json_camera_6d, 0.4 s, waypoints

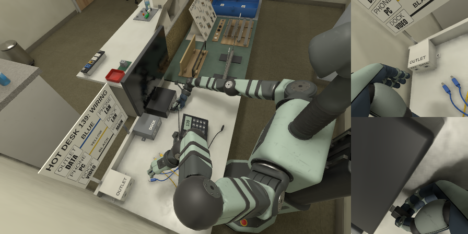R -12 -57 1114, -66 64 -39, 11 60 79, 5, tips 12 29 105, 18 47 102, 4 47 104, -8 28 56. L -57 214 723, 9 48 87, 95 -30 7, 81, tips 13 11 103, 18 -89 104, 3 -89 106, -11 -90 102. Base. Camera 942, -10 -54 -84
{"right": {"position": [-0.012, -0.057, 1.114], "rotation": [-0.745, -0.475, 0.469, 0.114, 0.602, 0.790], "gripper": 0.005, "thumb": [0.012, 0.029, 0.105], "index": [0.018, 0.047, 0.102], "middle": [0.004, 0.047, 0.104], "ring": [-0.008, 0.028, 0.056]}, "left": {"position": [-0.057, 0.214, 0.723], "rotation": [-0.293, -0.824, 0.486, 0.952, -0.300, 0.065], "gripper": 0.081, "thumb": [0.013, 0.011, 0.103], "index": [0.018, -0.089, 0.104], "middle": [0.003, -0.089, 0.106], "ring": [-0.011, -0.090, 0.102]}, "base": [0.000, 0.000, 0.000]}

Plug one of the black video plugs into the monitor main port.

{"right": {"position": [-0.011, -0.058, 1.116], "rotation": [-0.730, -0.492, 0.474, 0.113, 0.597, 0.794], "gripper": 0.000, "thumb": [0.018, 0.052, 0.095], "index": [0.017, 0.036, 0.098], "middle": [0.004, 0.038, 0.099], "ring": [-0.008, 0.027, 0.056]}, "left": {"position": [-0.058, 0.214, 0.724], "rotation": [-0.292, -0.825, 0.484, 0.951, -0.305, 0.052], "gripper": 0.081, "thumb": [0.013, 0.010, 0.103], "index": [0.018, -0.089, 0.105], "middle": [0.003, -0.089, 0.105], "ring": [-0.011, -0.089, 0.103]}, "base": [0.000, 0.000, 0.000]}
